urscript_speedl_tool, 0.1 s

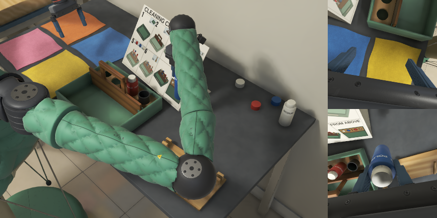R 57 881 1000, 0 100 0, 71 -1 -70, 47. L -397 904 1343, 29 92 -28, -68 0 -73, 110. Base. Camera 1929, 0 72 69, 100 0 0

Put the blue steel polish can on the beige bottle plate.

speedl(in_tool([-0.050, -0.194, -0.039, 0.00, 0.00, 0.00]), a=5) # right
rq_move(169) # right
speedl(in_tool([0.000, 0.000, 0.000, 0.00, 0.00, 0.00]), a=5) # left
rq_move(0) # left
set_base([0.000, 0.000, 0.00])
